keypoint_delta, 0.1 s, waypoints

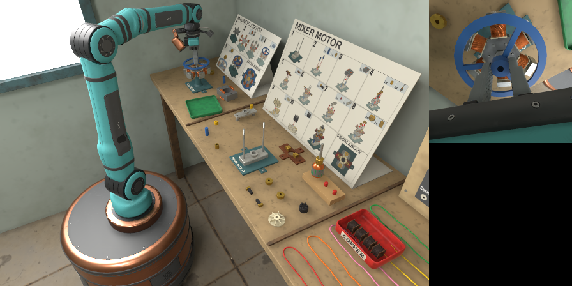R -136 655 1481, 0 100 0, 3 0 -100, 25. Camera 802, -4 63 78, 100 7 0

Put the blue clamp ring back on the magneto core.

R500521500501500475499500525
